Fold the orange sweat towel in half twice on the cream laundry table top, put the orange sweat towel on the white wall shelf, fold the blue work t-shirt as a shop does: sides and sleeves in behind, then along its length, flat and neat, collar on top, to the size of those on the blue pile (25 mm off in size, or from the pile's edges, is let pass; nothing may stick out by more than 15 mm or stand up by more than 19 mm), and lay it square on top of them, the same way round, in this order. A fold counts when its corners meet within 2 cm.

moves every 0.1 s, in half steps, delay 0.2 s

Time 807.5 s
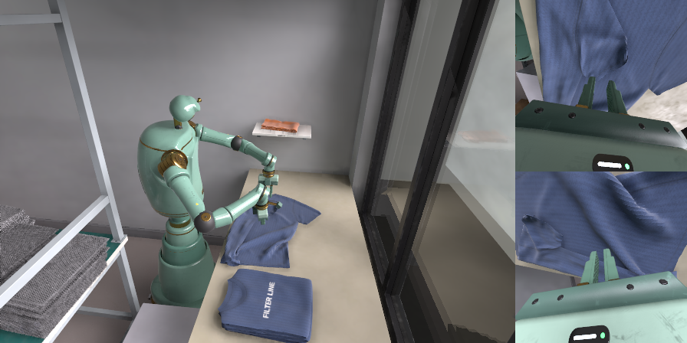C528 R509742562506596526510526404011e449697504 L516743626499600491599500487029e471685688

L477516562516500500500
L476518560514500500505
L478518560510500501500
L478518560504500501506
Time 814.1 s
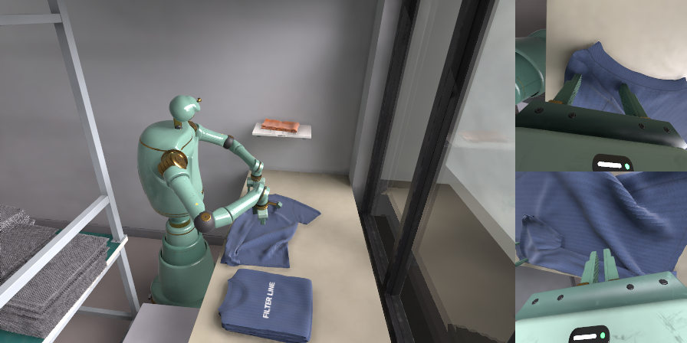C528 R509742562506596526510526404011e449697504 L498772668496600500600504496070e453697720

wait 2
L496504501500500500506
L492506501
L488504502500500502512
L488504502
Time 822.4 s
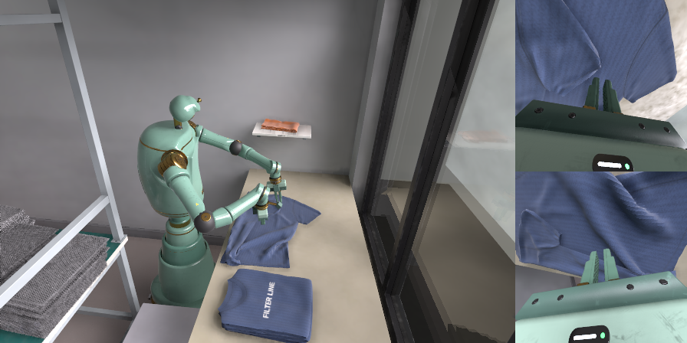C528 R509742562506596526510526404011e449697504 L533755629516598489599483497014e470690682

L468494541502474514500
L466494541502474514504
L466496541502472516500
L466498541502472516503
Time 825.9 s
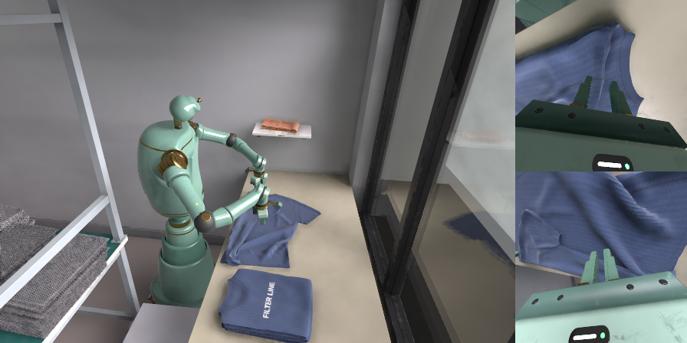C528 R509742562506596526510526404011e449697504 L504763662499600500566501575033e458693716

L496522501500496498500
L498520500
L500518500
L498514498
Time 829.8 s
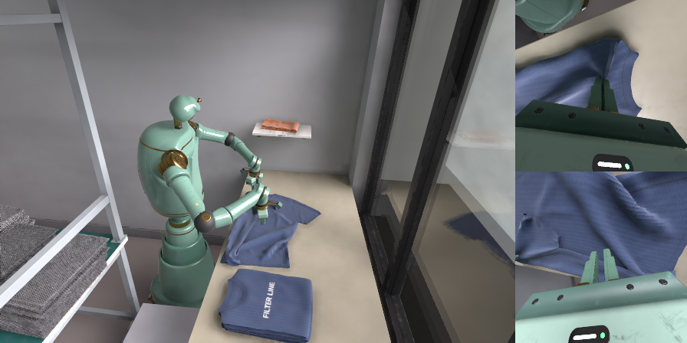C528 R509742562506596526510526404011e449697504 L496762664500600500563500577003e454692723

L480504505
L482506503
L486504504
L490504503
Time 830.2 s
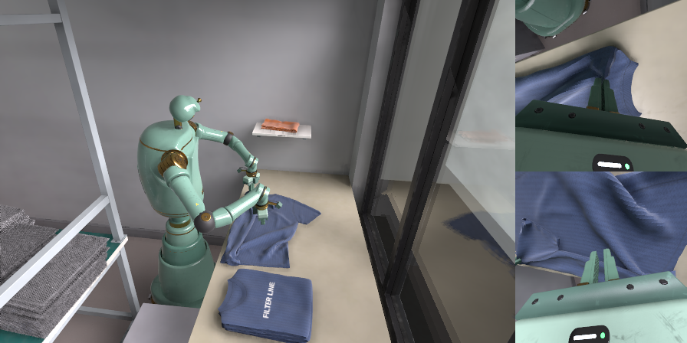C528 R509742562506596526510526404011e449697504 L491763665500600500563500577003e452693725

L494502501
hold
hold
hold
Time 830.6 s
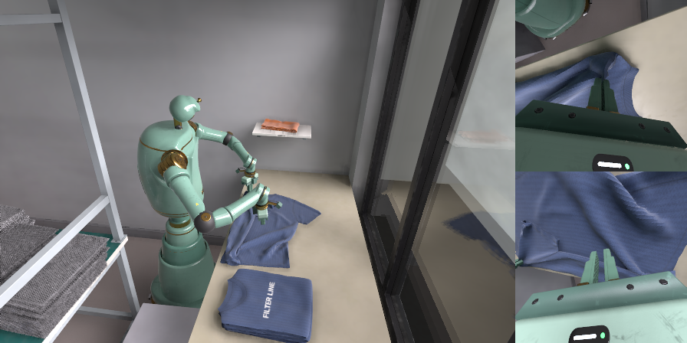C528 R509742562506596526510526404011e449697504 L490764666500600500563500577003e452693725

hold
L500502500
L500504500
L500508500
L502510498
L502514498
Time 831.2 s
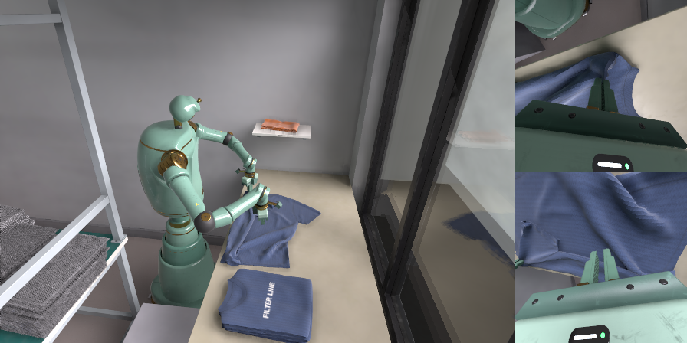C528 R509742562506596526510526404011e449697504 L490765666500600500563500577003e452694725

L502514498
L502514500
L502512500
L500508498
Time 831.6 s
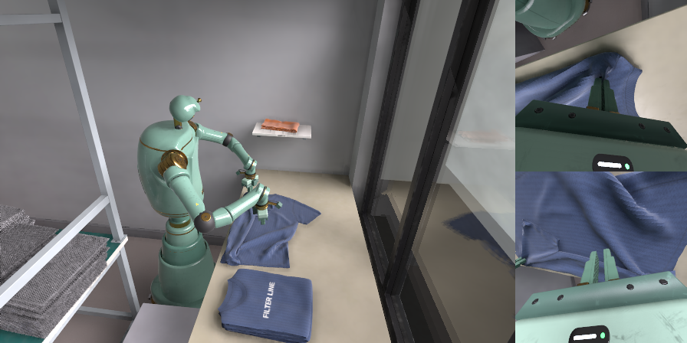C528 R509742562506596526510526404011e449697504 L491768665500600500563500577003e452695724

L500506498
hold
hold
hold
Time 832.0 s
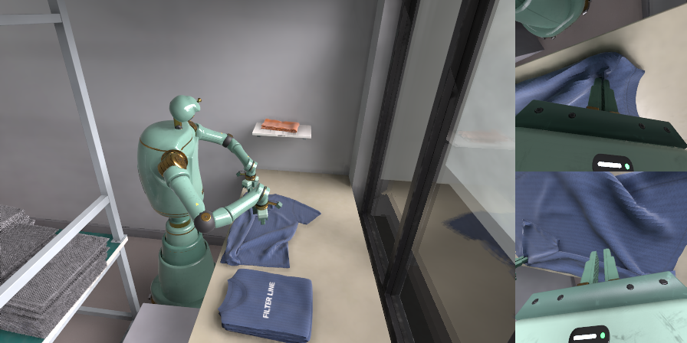C528 R509742562506596526510526404011e449697504 L491770665500600500563500577003e452696723

L500498500
L504496499
L506494499
L508492499
L510494499
L512496498
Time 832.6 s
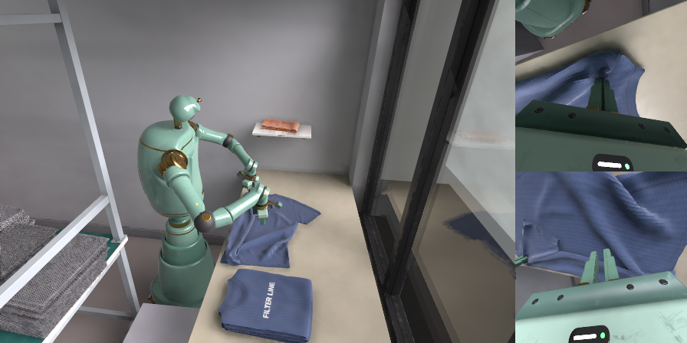C528 R509742562506596526510526404011e449697504 L492769665500600500563500577003e452696723

L514498498
L512498498
L510500499
L510502499
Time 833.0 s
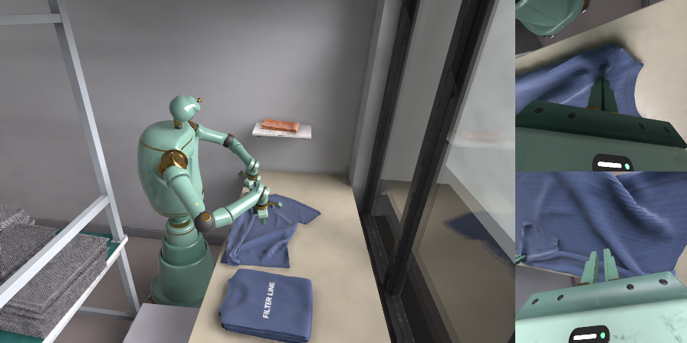C528 R509742562506596526510526404011e449697504 L495768664500600500563500577003e454695721

L508504497
L506502497
L502500500
hold
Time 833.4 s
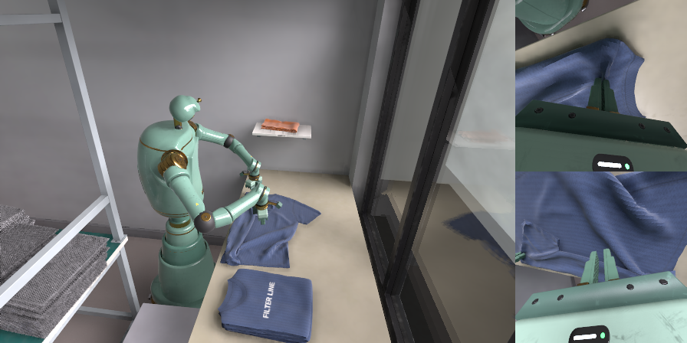C528 R509742562506596526510526404011e449697504 L497769664500600500563500577003e454696720

hold
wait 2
L500500500500500500515
hold
hold
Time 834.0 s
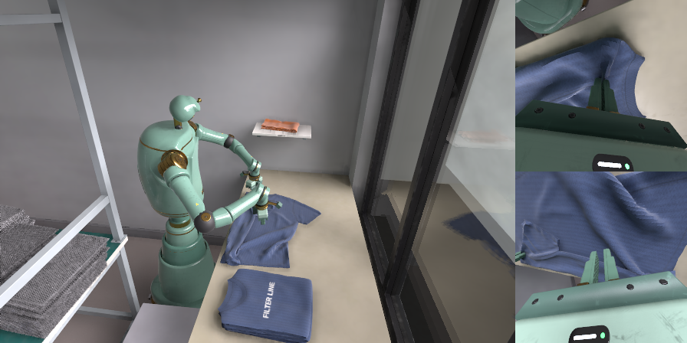C528 R509742562506596526510526404011e449697504 L497769664500600500563500577005e454696720

hold
L498488502
L501474504
L503460504500500500503
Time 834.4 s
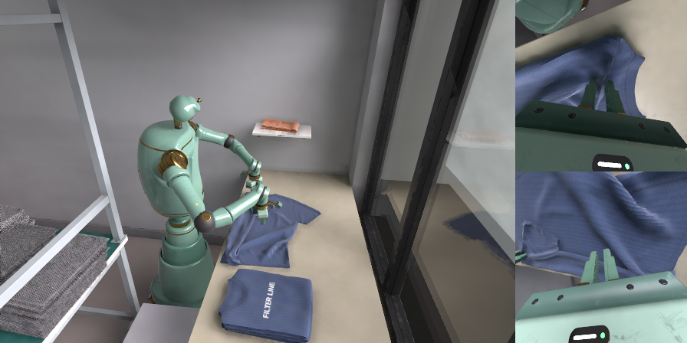C528 R509742562506596526510526404011e449697504 L497768664500600500563500577018e454695720

L504452499500502500500
L508448487498508498496
L512446470495516497493
L515446451495520495500
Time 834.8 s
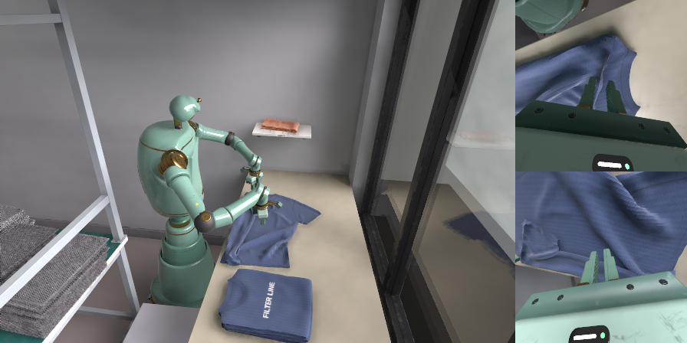C528 R509742562506596526510526404011e449697504 L498759663501600499565500576021e456691722

L515452437495522495500
L510462430493522495500
L506470428493520495497
L502480431493518495500
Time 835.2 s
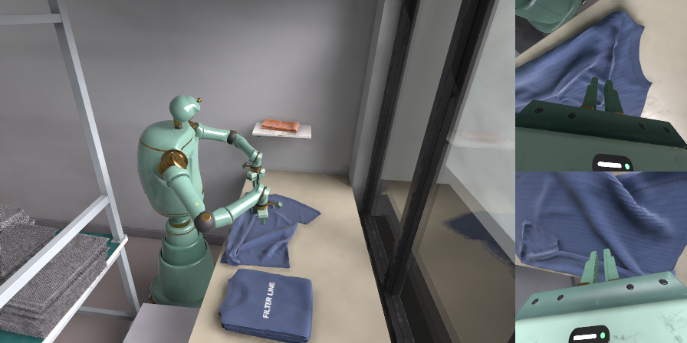C528 R509742562506596526510526404011e449697504 L501748651504600494577500564014e461687716

L500484433493518495500
L498486434491518495500
L496486432491518495500
L496488428491518495500
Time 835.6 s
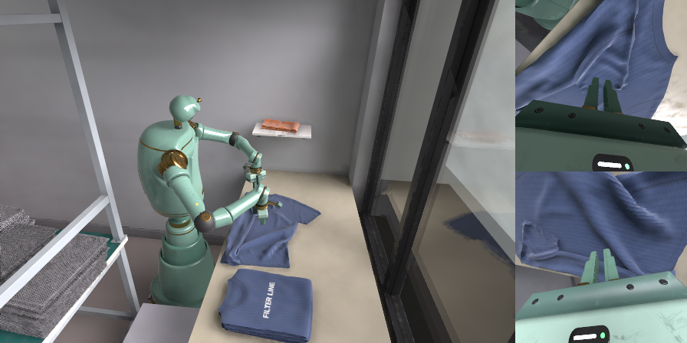C528 R509742562506596526510526404011e449697504 L502745636506599489585501553011e465687707

L495490426491516495503
L493492424491516495500
L491494425491518495494
L492496430493516495500
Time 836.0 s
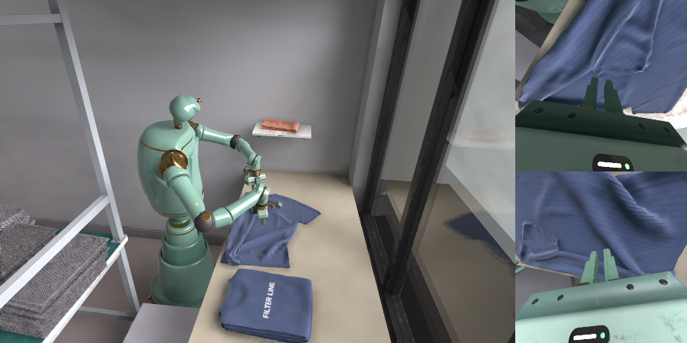C528 R509742562506596526510526404011e449697504 L501743620507598482591501542014e468689697

L493496438493512497500
L493496453493510497500
L495498466496508499500
L498500484
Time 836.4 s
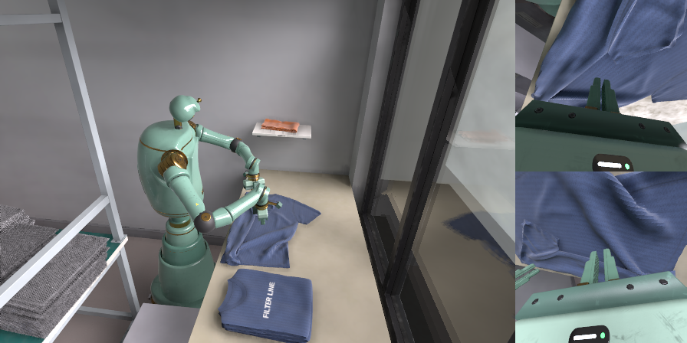C528 R509742562506596526510526404011e449697504 L499742606508597476595500532005e469690688

hold
L498498500500500498500
hold
hold
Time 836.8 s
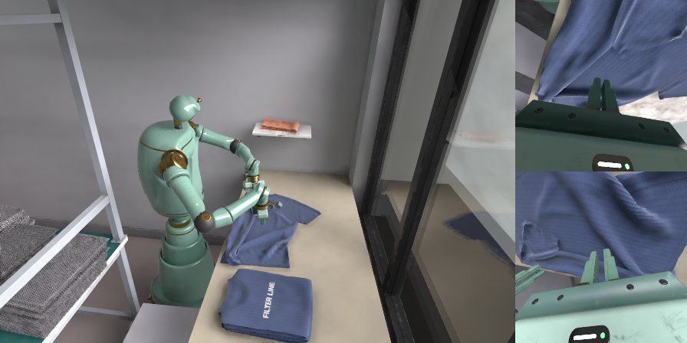C528 R509742562506596526510526404011e449697504 L499742604507597475595500530005e469690686

hold
B502500498
B505500494
B508500489
B511500484
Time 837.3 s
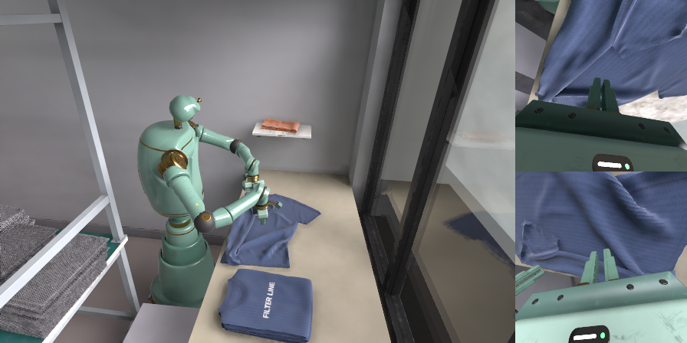C528 R510742561506596526509526404011e449697504 L499742604508597475595500530005e471690685

B515499480
B518499476
B520499473
B522499470
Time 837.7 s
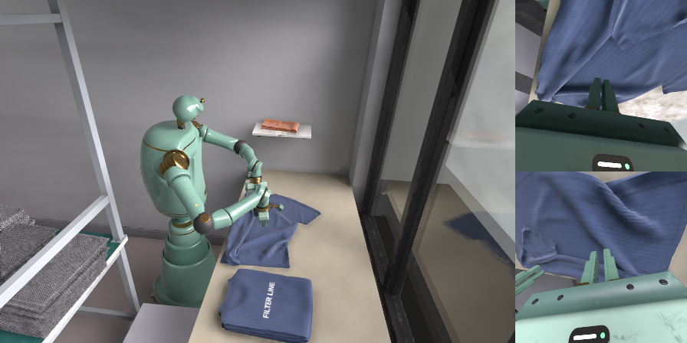C528 R512742555507596526504526403011e448697500 L504742598506597475597500525005e481690681

B524499468
B525499466
B526499465
B527499464
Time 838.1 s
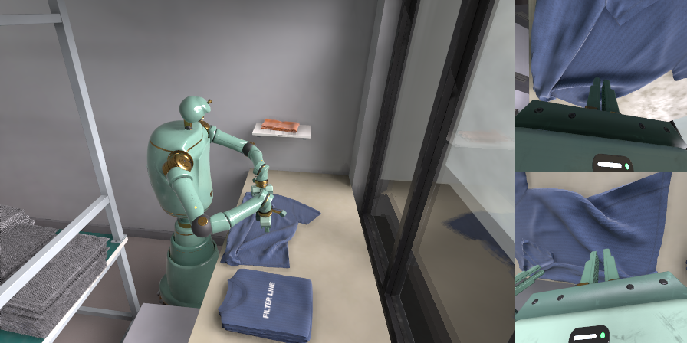C528 R516742544510596525495526403011e447697495 L511742588504597475599500516005e496690671

B527499464
B526499465
B525499467
B523499469
